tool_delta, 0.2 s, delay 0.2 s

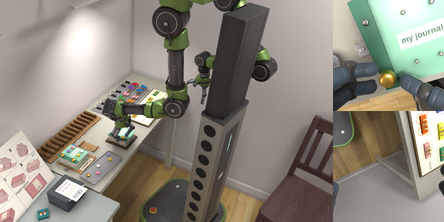R 241 990 1548, -32 91 26, -71 -41 57, 126, tips 0 -75 146, 12 74 147, -12 74 147. L -145 1123 1262, -1 100 0, 78 1 63, 24, tips 0 21 129, 12 -20 131, -12 -20 130. Base. Camera 1179, 5 59 81, 100 -8 0

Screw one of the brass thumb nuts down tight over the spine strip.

R500500500i500500500m500500500 L500500500500500401501t500500500i500500500m500500500 B500500500
